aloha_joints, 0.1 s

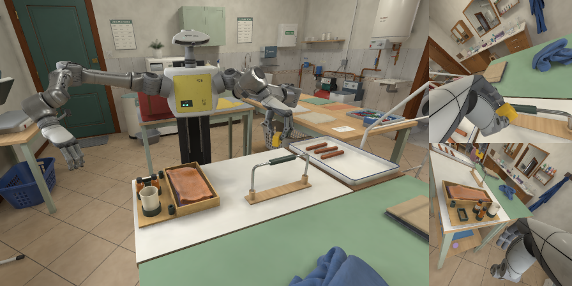R joints 75 95 -80 97 125 -49 -40, 601 -504 967, 0 0 -100, 70 71 0, 42, tips 14 22 134, 25 80 136, 7 80 136, -11 80 132. L joints 67 50 -51 108 45 -116 103, 699 257 1031, 6 0 -100, -66 -75 -4, 18, tips 15 -31 134, 23 -65 135, 7 -65 135, -11 -64 131. Torso joints 661. Base. Camera 1399 -105 1344, -90 15 -41, 18 98 -3
[1.176, 0.868, -0.886, 1.882, 0.780, -2.022, 1.797, 0.17, 0.015, -0.031, 0.134, 0.023, -0.065, 0.135, 0.007, -0.065, 0.135, -0.011, -0.064, 0.131, 1.302, 1.665, -1.402, 1.689, 2.190, -0.847, -0.693, 0.41, 0.014, 0.022, 0.134, 0.025, 0.080, 0.136, 0.007, 0.080, 0.136, -0.011, 0.080, 0.132, 0.661, 0.000, 0.000, 0.000]

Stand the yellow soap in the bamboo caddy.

[1.250, 0.825, -0.980, 1.941, 0.834, -2.023, 1.892, 0.03, 0.019, -0.066, 0.119, 0.022, -0.044, 0.126, 0.006, -0.054, 0.130, -0.011, -0.057, 0.129, 1.301, 1.665, -1.402, 1.689, 2.190, -0.845, -0.694, 0.41, 0.014, 0.022, 0.134, 0.025, 0.080, 0.136, 0.007, 0.079, 0.136, -0.011, 0.080, 0.131, 0.661, 0.000, 0.000, 0.000]
